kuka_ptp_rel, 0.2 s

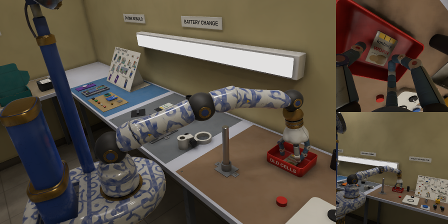R joints 8 67 2 36 -7 68 64, 738 -113 41, 14 -10 -98, 34 -93 14, 40, tips 0 -67 146, 7 4 147, -7 4 147. Torso joints 467. Base. Camera 106 -784 715, 19 87 -45, 96 -27 -12

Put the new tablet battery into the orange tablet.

PTP_REL {A1 0.24, A2 -0.63, A3 0.40, A4 -5.50, A5 0.70, A6 6.29, A7 -1.12}
GRIP(38.6)
